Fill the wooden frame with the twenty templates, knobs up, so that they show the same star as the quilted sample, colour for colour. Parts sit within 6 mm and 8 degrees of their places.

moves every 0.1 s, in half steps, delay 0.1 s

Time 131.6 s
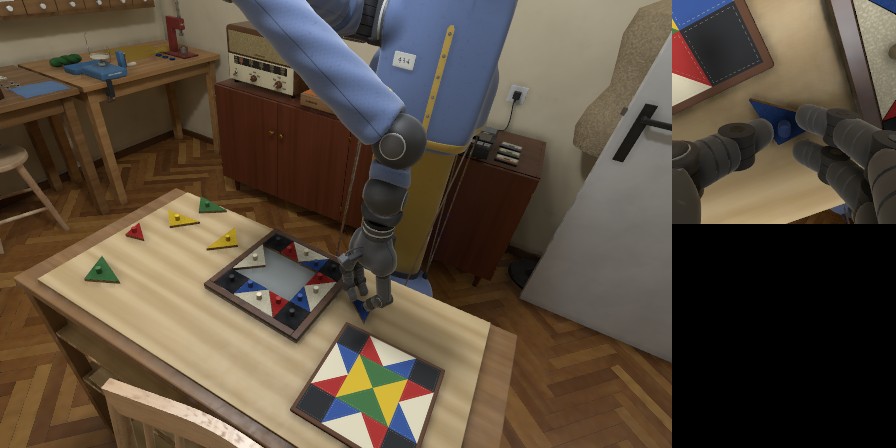C537 R530652388500600500444500583016t500480676i515518678m485518678e457511447

R504514502i500495500m500495500
R504508502t500504500m500495500
R503502501t500504500i500495500m500495500
Rt500504500i500495500m500495500
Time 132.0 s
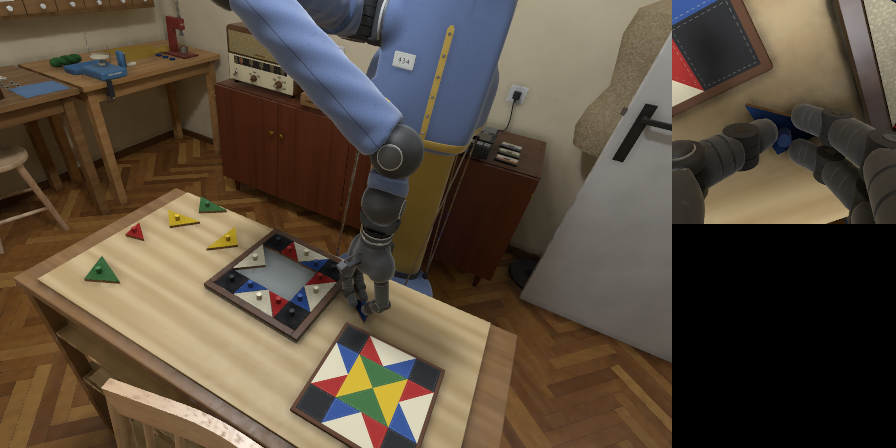C537 R530656388500600500444500583008t500484676i515514678m485514678e457513447

Rt500502500i500495500m500499500
Rt500499500i500495500
Rt500503499i500499500m500497499
Ri500501499
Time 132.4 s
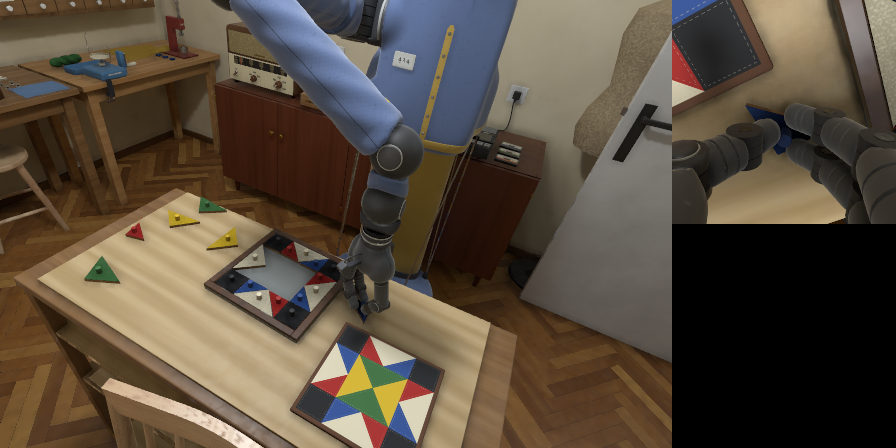C537 R530656388500600500444500583003t500485677i515509678m485513679e457514447

R503496501i500501499m500496499
R503484501
R501472502
R494460506
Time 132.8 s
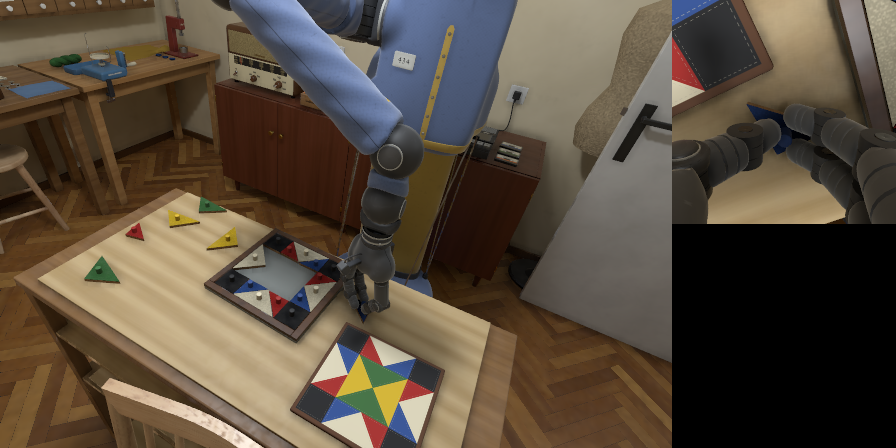C537 R530655388500600500444500583002t500486677i515509677m485513679e457513447

R486456512
R470458524500502500500e469468527
R451464535500504500500
R432474546500504500500
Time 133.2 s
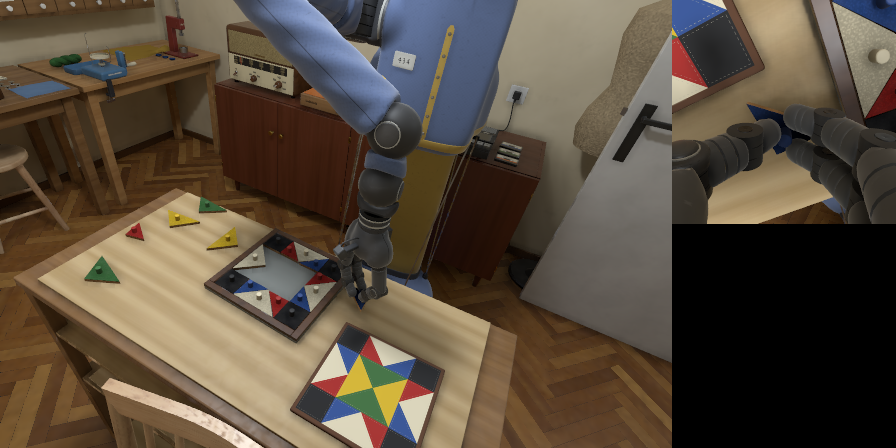C537 R526647390500600500444500583002t500486677i515509677m485513679e452507451

R419484555500504500500
R411492562
R408496564503504501500e422492565
R407496562503506501500e426492568
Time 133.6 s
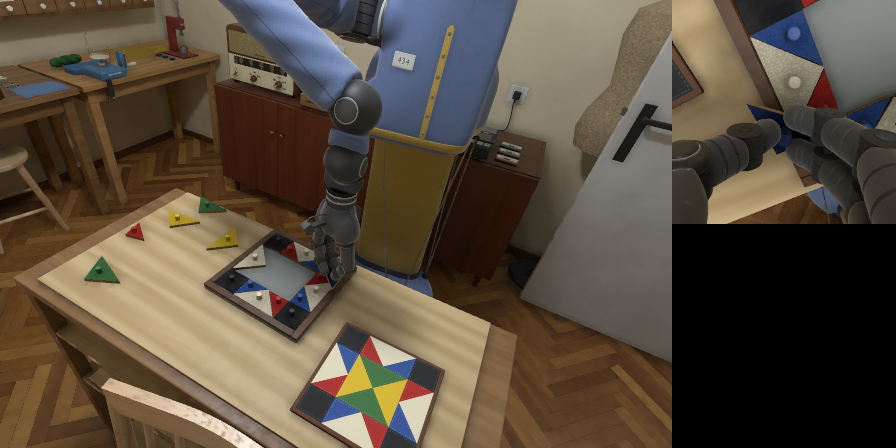C537 R509643401500600499446501584002t500486677i515509677m485513679e436503463

R408498564501506502500e426496572
R409500563501504502500e427500574
R412500559501504502500e431504573
R423504551500504500500e442504568
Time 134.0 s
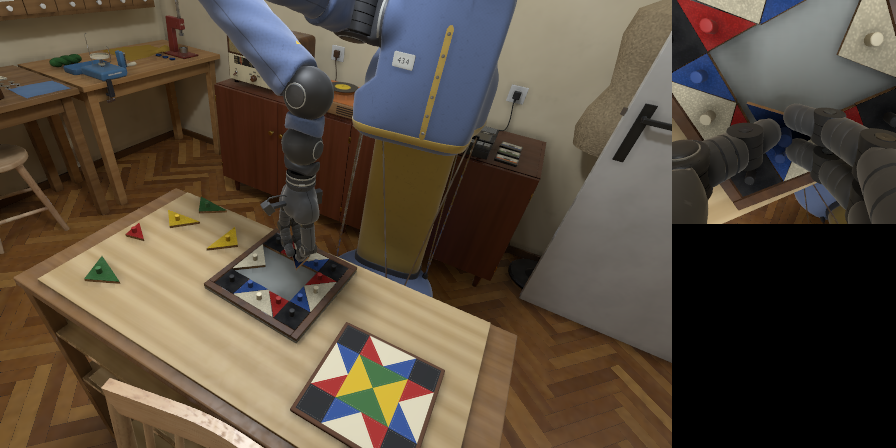C537 R489643414500600500450500586002t500486677i515509677m485513679e420501478

R438512544500504500500e446528558
R458516531e453550543
R474522519503502501500e469546522
R489524509e487528505
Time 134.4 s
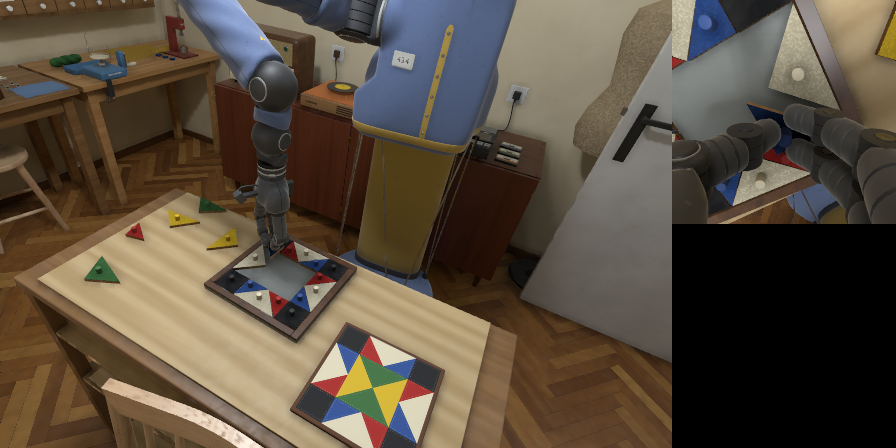C537 R475646423501600499452501588002t500486677i515509677m485513679e408506491

R499522503501500502500e497522495
R503514501e498514497
hold
hold
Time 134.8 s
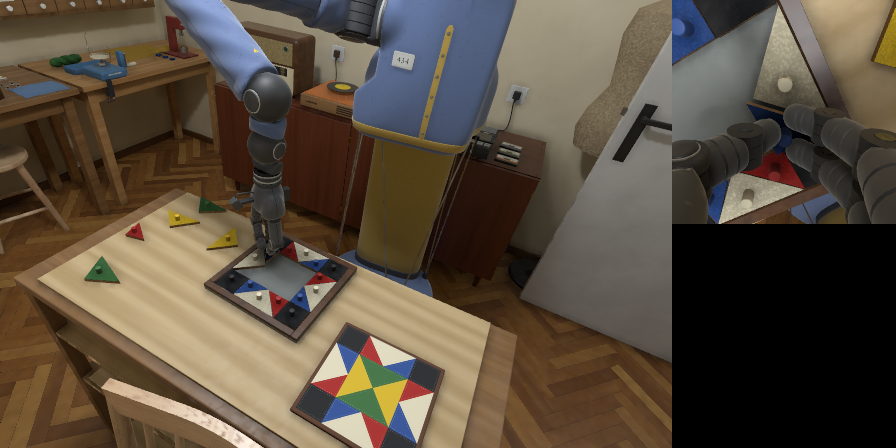C537 R473651424500600500452500588002t500486677i515509677m485513679e407510491

hold
R505498502
R505500502500498500500
R505506502
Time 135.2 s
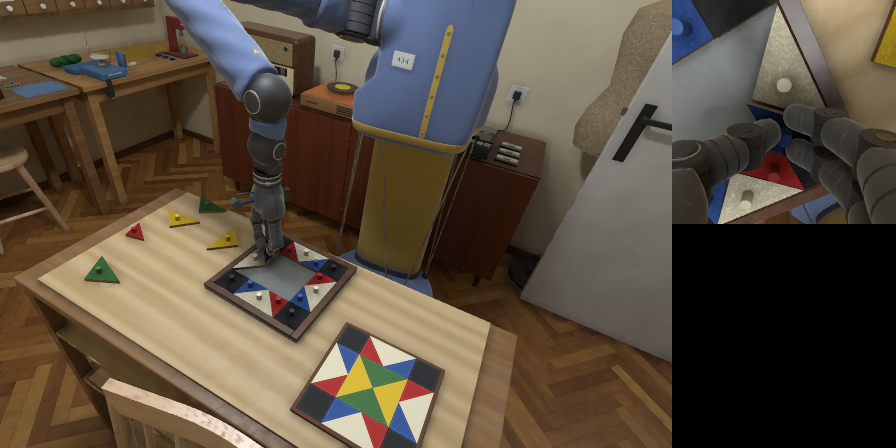C537 R473651424500600500452500588002t500486677i515509677m485513679e407510491

R503510501
R501508502
R499504503
R500502504
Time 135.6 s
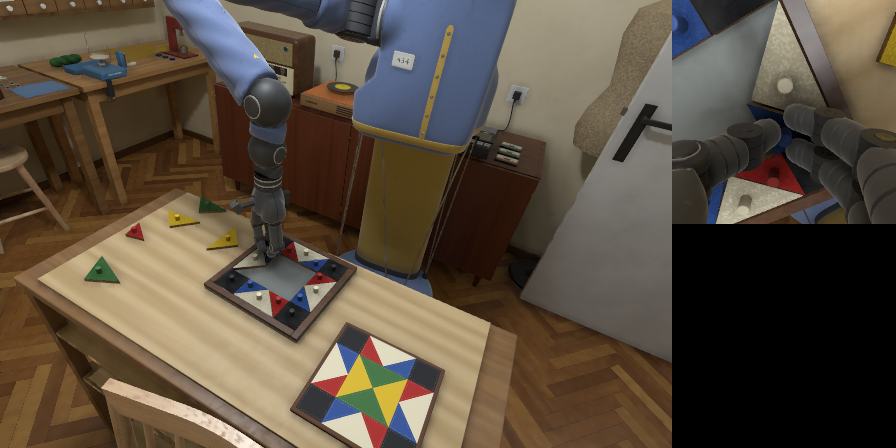C537 R473653424500600500451500587002t500486677i515509677m485513679e407512490

R500502504
R500502504
R501502502
hold
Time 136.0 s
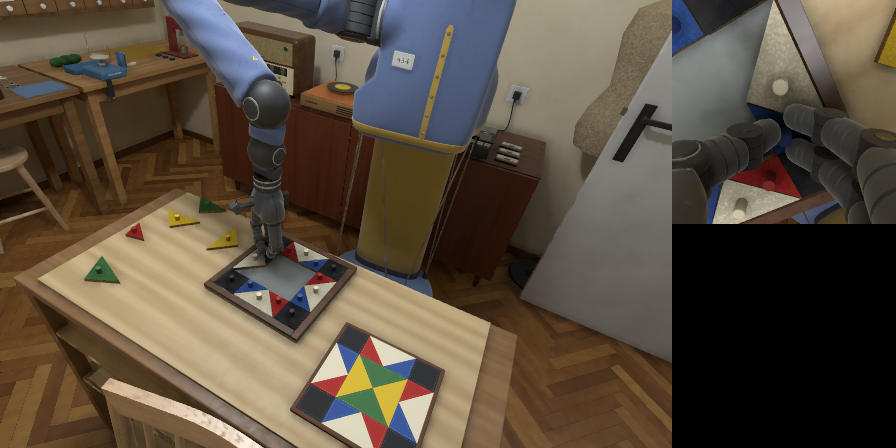C537 R473654425500600500451500587002t500486677i515509677m485513679e406513491

hold
Rt500501499m500498499
R503498501t500499500m500499500
Rt500498500i500502500m500502500
Rt500497500i500503500m500503500
R503496501t500496500i500505500m500505500
R503492501t500495500i500507500m500506500
R503482501i500506501
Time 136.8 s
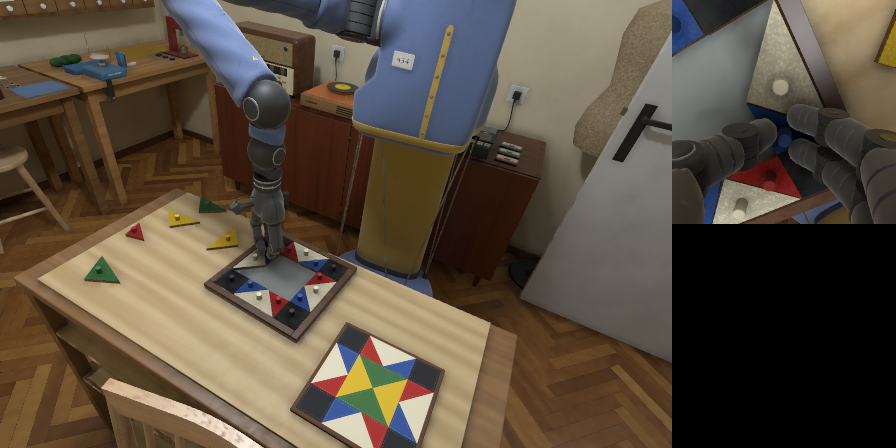C537 R473654425500600500451500587010t500482677i515513677m485516678e406513491

R501470502t500499500m500502500
R493462504500504500500i500502501
R482460505500508500500
R459466509500518500500i500501500
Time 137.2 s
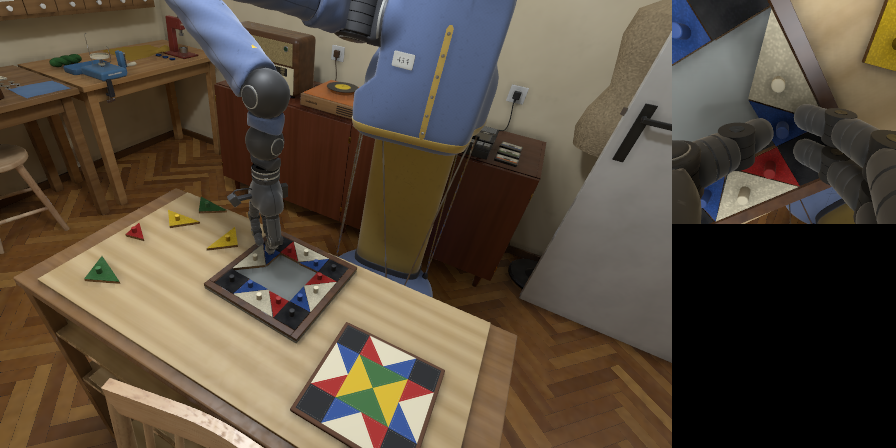C537 R471648425500600500453500588016t500480677i515517678m485519678e406510493

R433474512500528500500e471492553
R406488517501540502500e461502566
R389494519501546502500e458514572
R379498522500552500500e458518579
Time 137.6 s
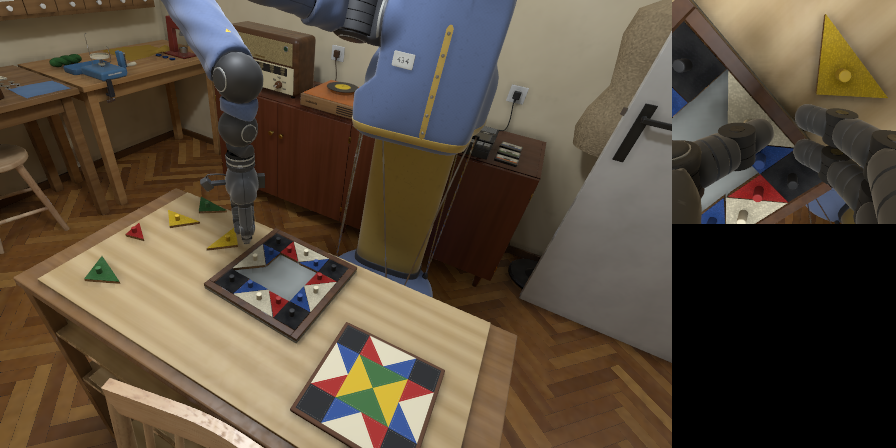C537 R455644427500600500475500597016t500480677i515518678m485519678e400508504

R375498523500554500500
R372496522501554502500
R375496523501554502500
R375498523499554503500e476518562
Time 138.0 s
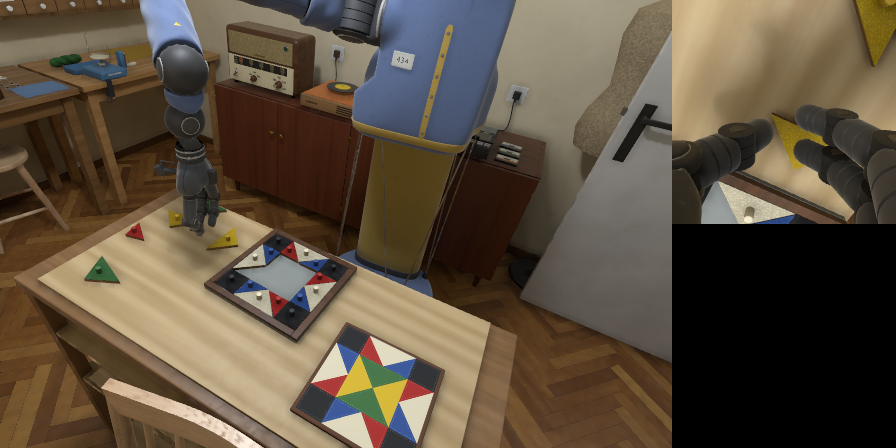C537 R428644432501600500514500599016t500480677i515518678m485519678e391512521

R375500523499554503500e480514555
R375502523501554502500
R381510521501552502500
R395516518499544503500
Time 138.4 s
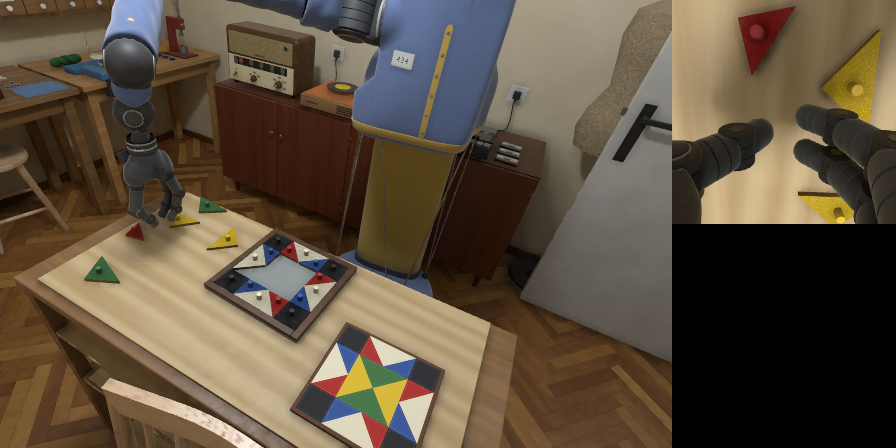C537 R401645436501600500551499586016t500480677i515518678m485519678e386515534

R415518516499536503500e493520516
R442514512499526503500e496518505
R467508507499516503500e496522505
R486504503499508503500e497522502
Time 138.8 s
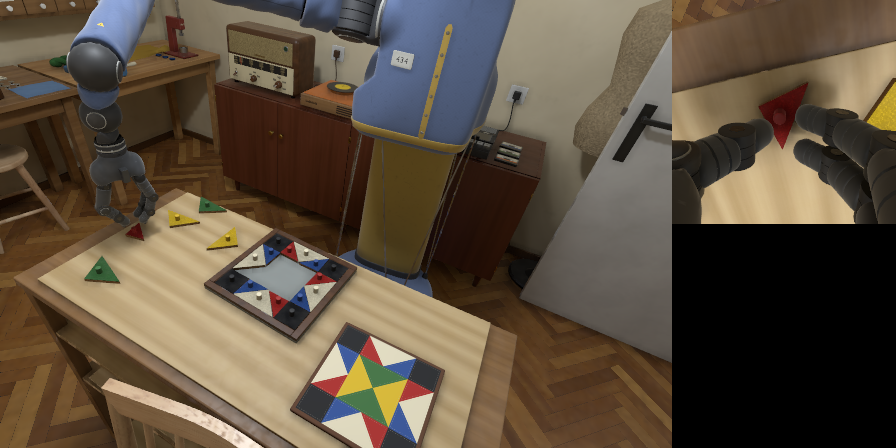C537 R384649439501600500570500571016t500480677i515518678m485519678e384520539

hold
hold
hold
hold
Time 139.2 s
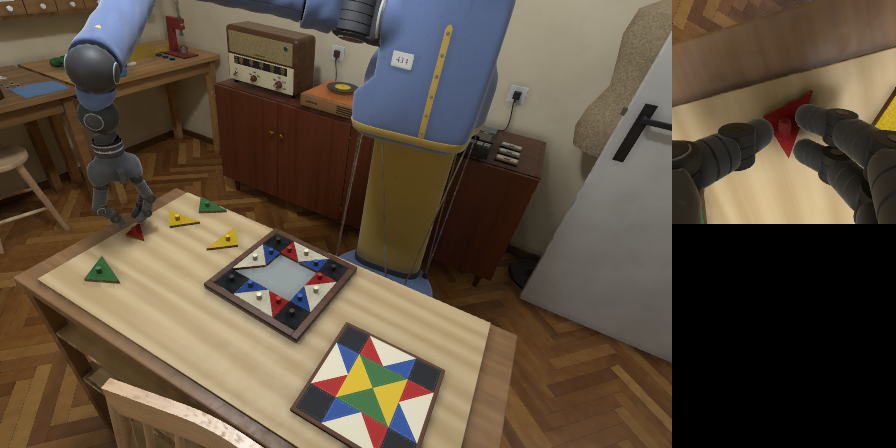C537 R383650439500600500572500570016t500480677i515518678m485519678e383522540

R503508501
R504522502
R504524502
R503518501t500504500i500496500m500495500
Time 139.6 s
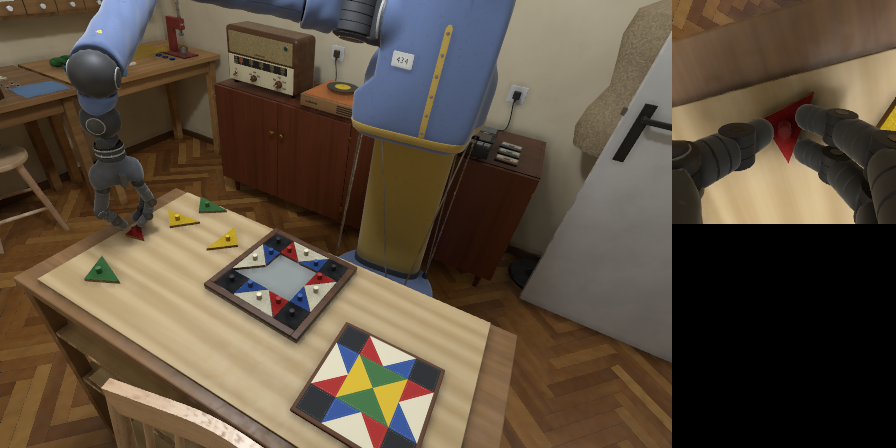C537 R383653439500600500572500570016t500480677i515518678m485519678e383523540

R503510501t500505500i500495500m500494500
R503506501t500505500i500495500m500494500
R503502501t500505500i500495500m500494500
Rt500505500i500495500m500494500
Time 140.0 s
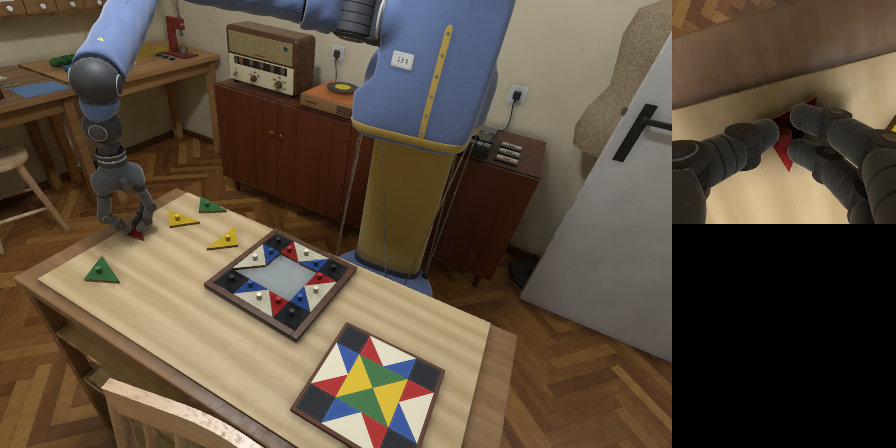C537 R383656439500600500572500570006t500485677i515513678m485514678e383525539

Rt500499500i500495500m500499500
Rt500502499i500499500m500497499
Rt500504498i500500499m500496498
Ri500500499
R504496502
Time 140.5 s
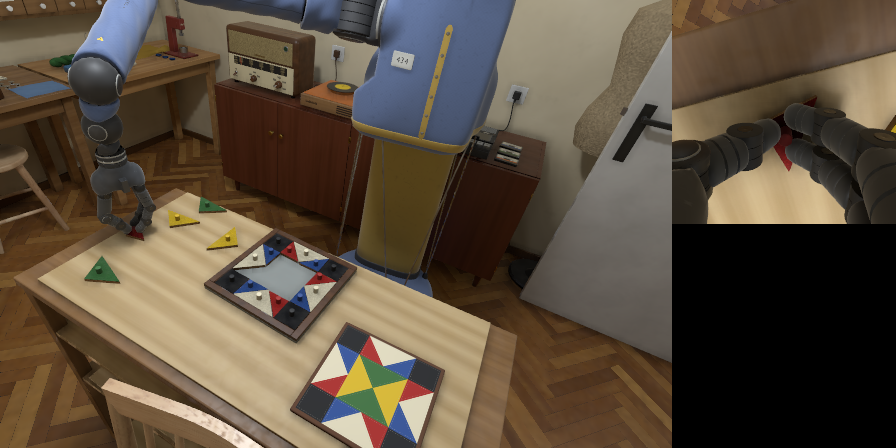C537 R383656439500600500572500570002t500486677i515509678m485512679e383525539

R504484502
R503470501
R510458497500496500500
R522454494500490500500
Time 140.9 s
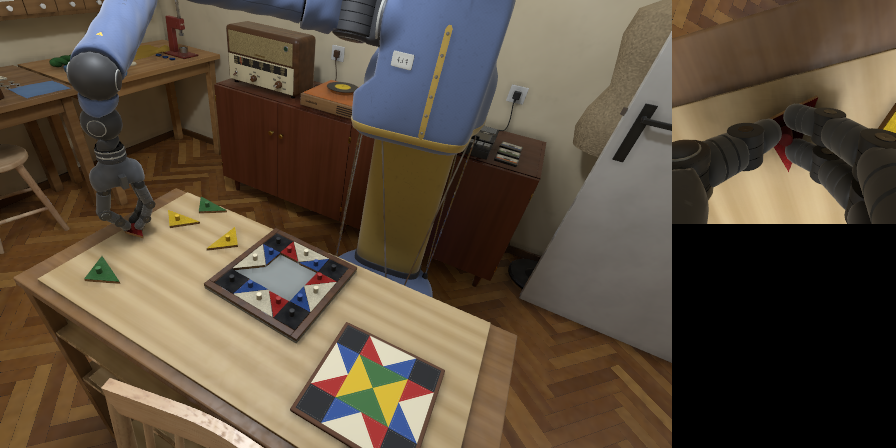C537 R383652439500600499572500570002t500486677i515509677m485512679e383524540

R542458485500480500500
R564464475502470499500e511478466
R587472467503460501500e515476450
R604480460501454502500e519478441
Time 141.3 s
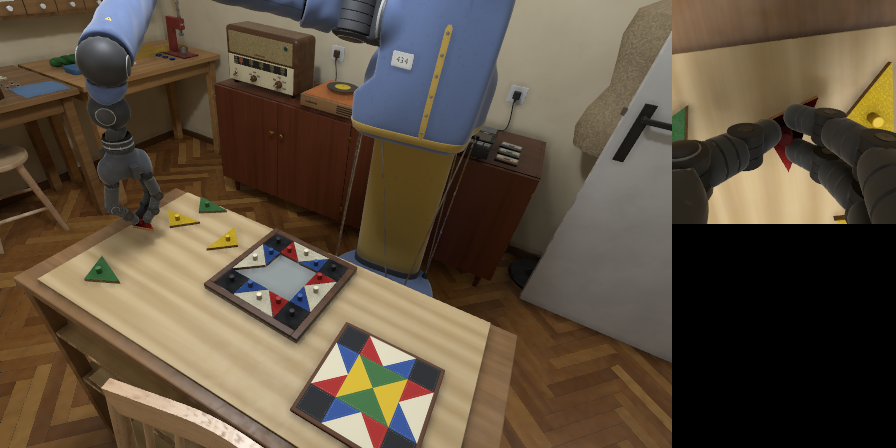C537 R393644435500600500559500581002t500486677i515509677m485512679e384519538

R613490456500448500500e523482434
R615494455500446500500e526486428
R617496454500444500500e528488424
R618498453501444497500e532488422
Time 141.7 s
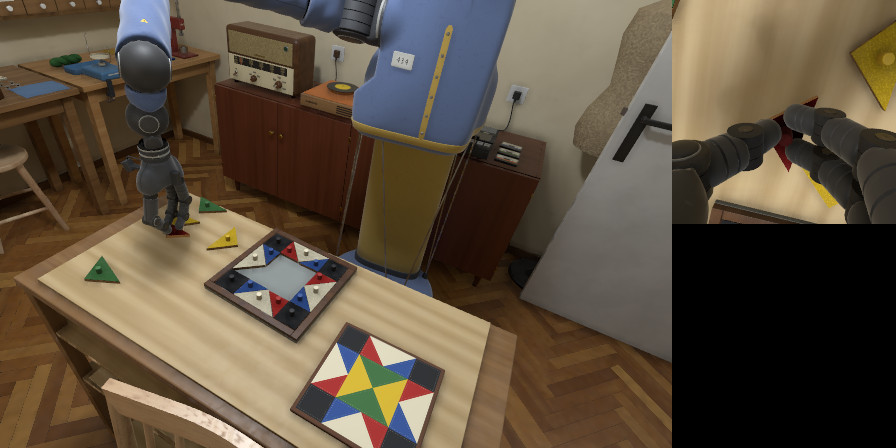C537 R417643426499600500524500597002t500486677i515509677m485512679e389514524

R618498453501446497500e535488420
R619496455499446498500e540490420
R615496455500446500500e542490421
R610500458500448500500e545494421
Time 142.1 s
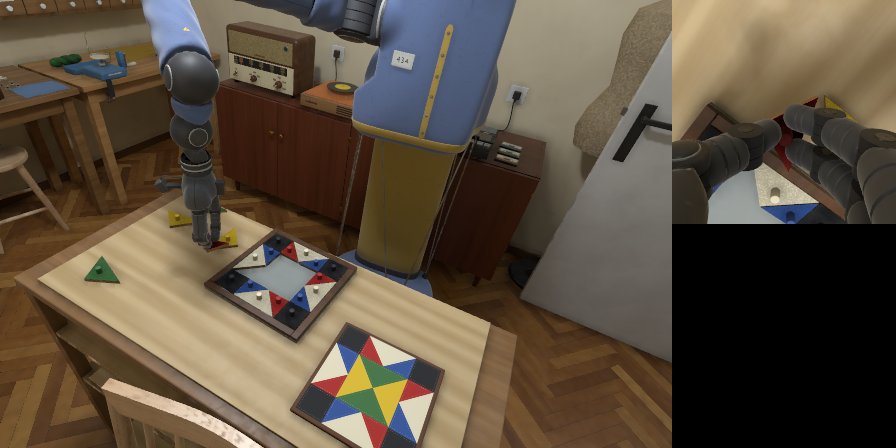C537 R441643416500600500484500599002t500486677i515509677m485512679e397511507

R598504463499454498500e543498430
R582510470499462498500
R557514479499474498500
R535520489500484500500
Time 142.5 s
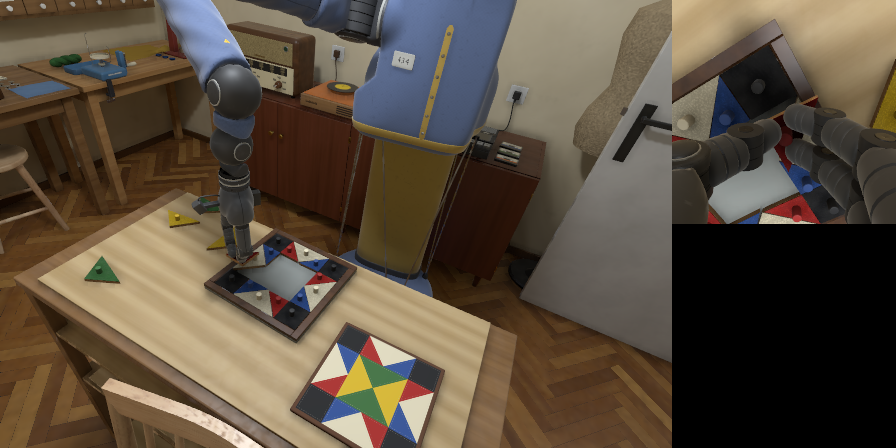C537 R460645409500600500453500589002t500486677i515509677m485512679e407509491

R516524496500492500500
R506524499
R503514501
hold
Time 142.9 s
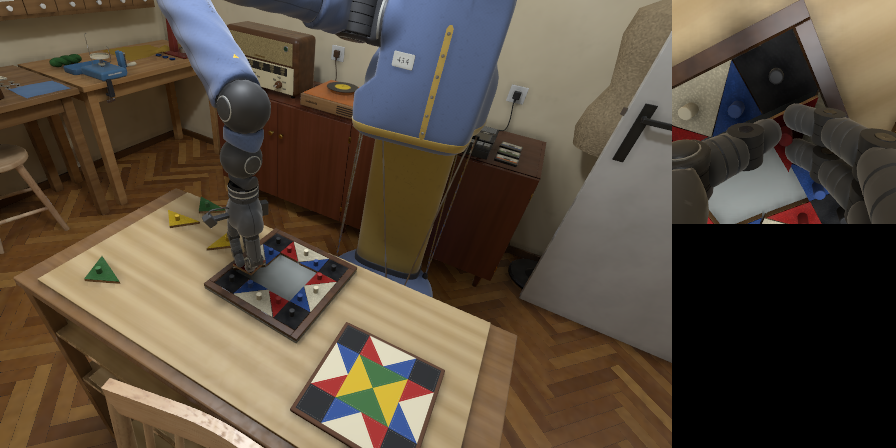C537 R463650407500600501449499586002t500486677i515509677m485512679e410512487

hold
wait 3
R501496502
R499496503
hold
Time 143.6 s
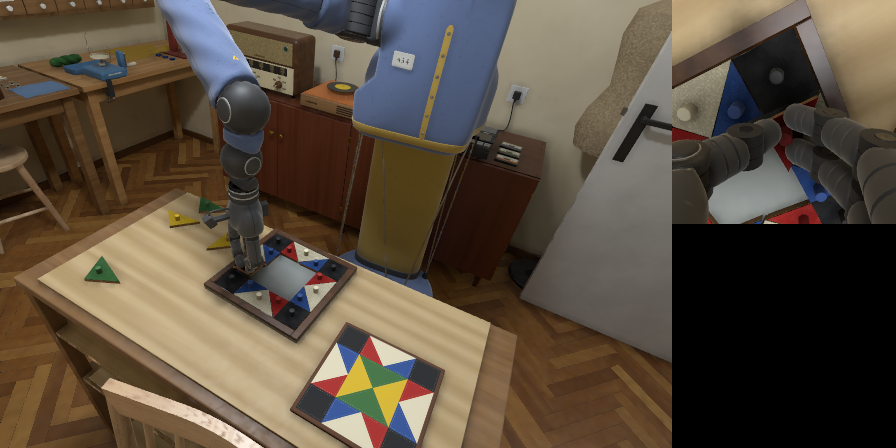C537 R463650407500600500449500586002t500486677i515509677m485512679e410512487

hold
hold
R504500500500502500500
R506502499500506500500
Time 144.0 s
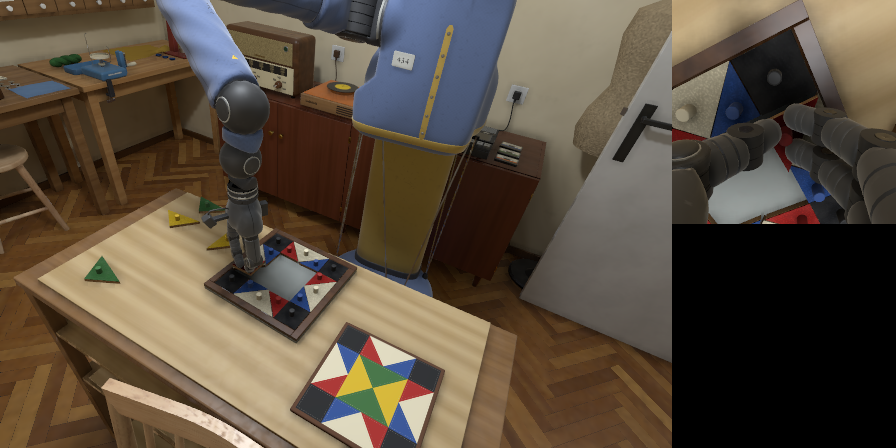C537 R463650408500600500449500586002t500486677i515509677m485512679e409512487

R504506500
R503508501
R501508502
R500506500
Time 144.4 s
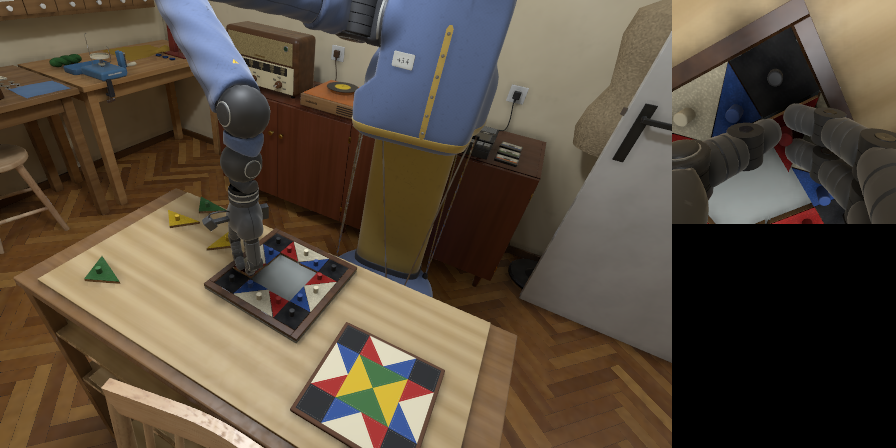C537 R463652407500600500451500587002t500486677i515509677m485512679e410514486

R498504501
R497502502
R498500501
R500500500
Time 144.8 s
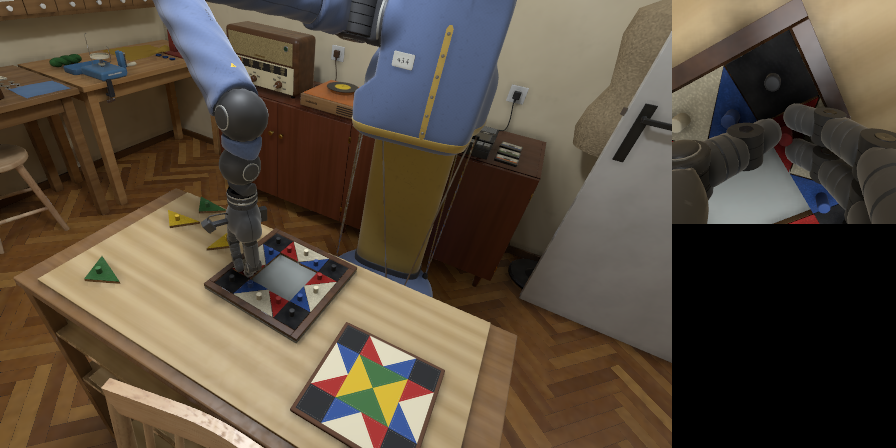C537 R463654407500600500451500587002t500486677i515509677m485512679e409515486

R503500501
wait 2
Rt500502499m500498499
R503496501t500500501m500499500
Rt500498500i500502500m500502500
Rt500497500i500503500m500503500
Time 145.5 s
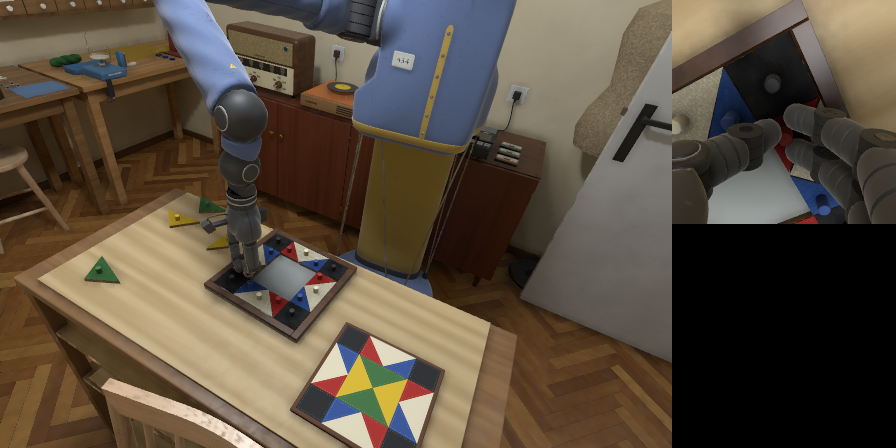C537 R463654407500600500451500587002t500486677i515509677m485513679e409515486

R503494501t500496499i500505500m500504499
R501490502t500495500i500507501m500505500
R501482502m500504500
R502472503t500498500i500504501
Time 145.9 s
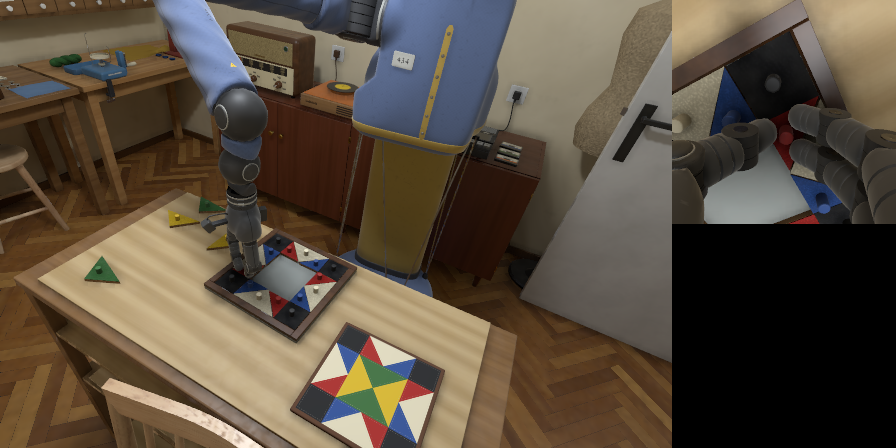C537 R462653407500600500451500587011t500482676i515514677m485517678e409515486

R498462508500496500500e496478514
R492460518500492500500i500502500e489474525
R480466537500484500500e479478540
R465478556500476500500e469484554
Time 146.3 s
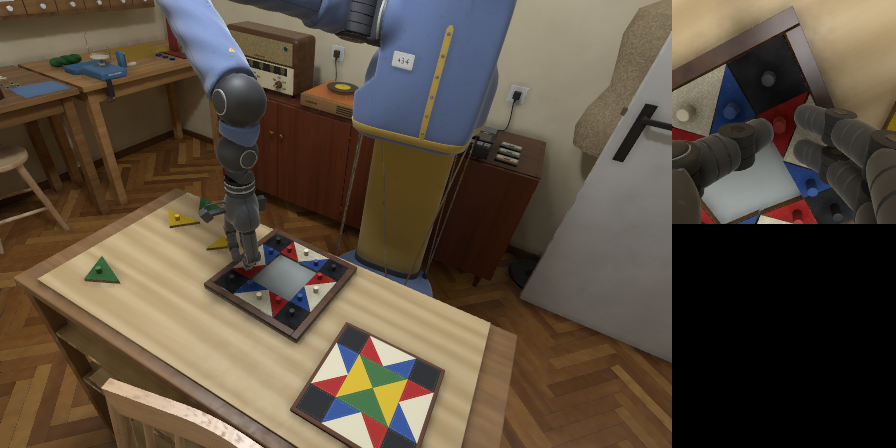C537 R461647409500600500449500586016t500480677i515518678m485519678e408510490

R451494576500468500500e447512581
R442506588500462500500e439536592
R444518587500462500500
R454518572500468500500
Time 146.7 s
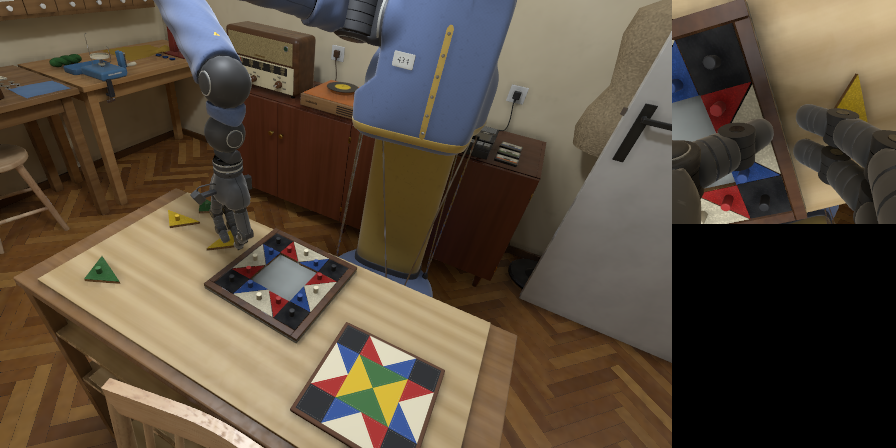C537 R451645424500600499431501573016t500480676i515519678m485519678e398511506

R471514551501478502500
R484512532503486501500e484524528
R495506515e491522512
Re496512505
